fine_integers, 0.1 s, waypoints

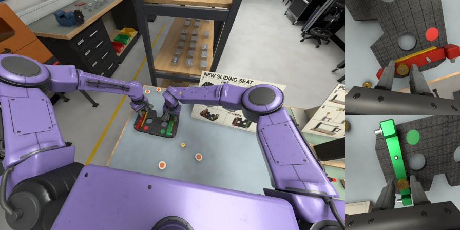R 477 71 54, 0 1 -100, 9 100 1, 34. L 489 260 54, 0 0 -100, -81 59 0, 34. Base. Head 9 58. Camera 118 11 675, 52 8 -85, 16 -99 0
47682,7129,5443,-1393,-31353,-101,3427,48941,25976,5370,-14270,27958,18,3419,0,0,0,1572,10138

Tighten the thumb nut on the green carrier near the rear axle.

47622,7089,5458,-1524,-31373,-33,457,48931,26061,5371,-14144,28010,21,444,0,0,-1,1536,10117
